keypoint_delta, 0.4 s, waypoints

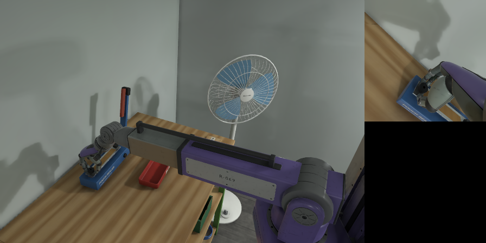R -336 779 796, 1 100 -1, -95 1 32, 29, tips 15 26 121, 24 70 123, 6 69 123, -8 31 76, -18 31 68. Base. Camera 860, 2 56 83, 100 -4 0

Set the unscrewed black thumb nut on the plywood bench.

R500499497488501482505499526t500500500i500500500m500500500r500500501l500501502 B500500500
